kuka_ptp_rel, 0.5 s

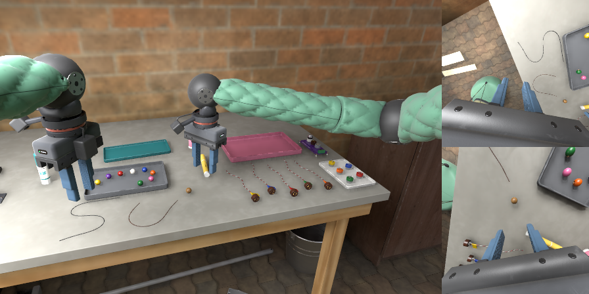R joints 39 52 -42 106 63 -99 -48, 735 -368 68, 1 2 -100, 100 -5 1, 48. L joints 86 23 -96 95 86 -83 -91, 779 -42 149, -1 0 -100, 29 -96 -1, 30. Torso joints 734. Camera 282 193 480, 52 -73 -44, -81 -58 1

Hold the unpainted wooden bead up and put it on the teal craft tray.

R: PTP_REL {A1 0.57, A2 -0.84, A3 -1.04, A4 -0.70, A5 -0.74, A6 -0.21, A7 -2.20}
L: PTP_REL {A1 -0.14, A2 -0.31, A3 0.04, A4 -0.73, A5 -0.28, A6 0.17, A7 -6.26}
